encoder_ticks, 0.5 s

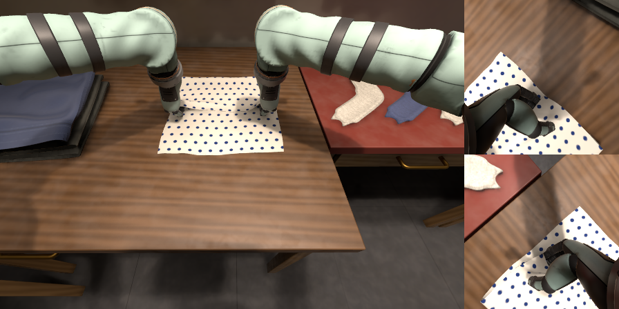R joints 118 44 -83 76 113 -93 -93, 726 -87 792, 81 -1 -59, -59 0 -81, 22, tips 13 22 104, 18 56 105, 3 57 105. L joints 123 53 -93 81 116 -84 -100, 723 143 790, 81 1 -59, 59 0 81, 21, tips 12 -22 105, 18 -56 105, 3 -56 105. Torso joints 52. Base. Head 0 29. Camera 306 0 1112, 59 0 -81, 0 -100 0
3393,2549,1106,2908,3330,995,986,22,13,22,104,18,56,105,3,57,105,3442,2650,989,2973,3366,1095,911,21,12,-22,105,18,-56,105,3,-56,105,52,0,0,2048,2049,2373

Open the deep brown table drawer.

3398,2591,1098,3014,3329,991,1054,24,13,21,104,18,57,105,3,58,105,3453,2691,982,3073,3351,1095,974,22,12,-22,105,18,-56,105,3,-56,105,52,0,0,2048,2049,2373
